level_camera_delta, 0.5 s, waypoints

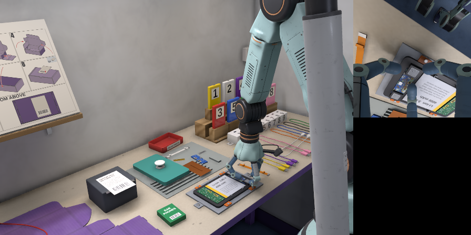R 207 605 926, 0 100 0, -75 0 -67, 40, tips 0 -28 132, 24 14 132, -24 14 132. Base. Camera 1426, -2 37 93, 100 5 0

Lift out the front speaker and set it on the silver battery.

R500508500500500500487t500511500i492496500m507496501
